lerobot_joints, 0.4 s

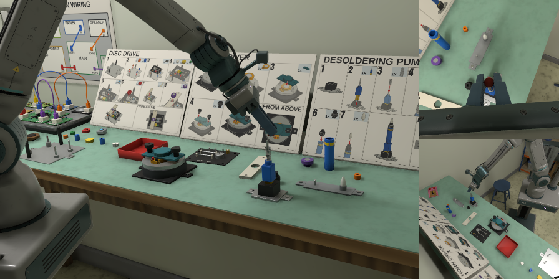R joints 68 24 10 110 -53 22 -109, 311 -529 170, 6 -57 -82, -100 -10 -1, 15. Torso joints 533. Base. Camera -769 -611 518, 93 19 -32, 18 -98 -8
{"j1.pos": 67.7, "j2.pos": 23.9, "j3.pos": 10.1, "j4.pos": 109.8, "j5.pos": -53.0, "j6.pos": 22.1, "j7.pos": -109.3, "grip.pos": 13, "t1.pos": 532.8, "forward.pos": 0.0, "left.pos": 0.0, "turn_left.pos": 0.0}

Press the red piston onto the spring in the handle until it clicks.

{"j1.pos": 67.8, "j2.pos": 23.9, "j3.pos": 10.6, "j4.pos": 110.5, "j5.pos": -52.2, "j6.pos": 22.7, "j7.pos": -109.8, "grip.pos": 0, "t1.pos": 532.8, "forward.pos": 0.0, "left.pos": 0.0, "turn_left.pos": 0.0}
